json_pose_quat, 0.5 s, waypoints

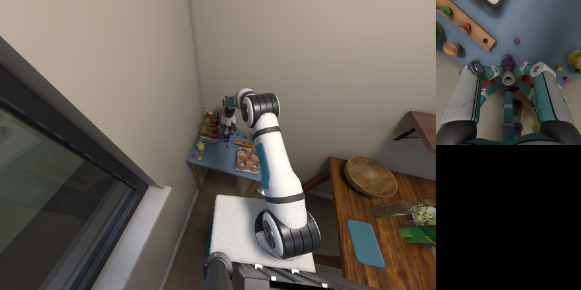R 690 196 128, 0 0 -100, 41 91 0, 47, tips 0 -31 147, 30 -10 147, 18 25 146, -19 26 147, -30 -10 146. Base. Camera 14 196 945, 55 6 -83, 10 -99 0
{"arm": {"position": [0.690, 0.196, 0.128], "rotation": [0.001, 0.207, 0.978, 0.000], "gripper": 0.047, "thumb": [0.000, -0.031, 0.147], "index": [0.030, -0.010, 0.147], "middle": [0.018, 0.025, 0.146], "ring": [-0.019, 0.026, 0.147], "little": [-0.030, -0.010, 0.146]}, "base": [0.000, 0.000, 0.000]}

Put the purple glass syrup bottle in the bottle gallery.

{"arm": {"position": [0.690, 0.195, 0.112], "gripper": 0.017, "thumb": [0.000, -0.018, 0.145], "index": [0.015, -0.005, 0.144], "middle": [0.010, 0.014, 0.145], "ring": [-0.009, 0.014, 0.144], "little": [-0.017, -0.005, 0.145]}}
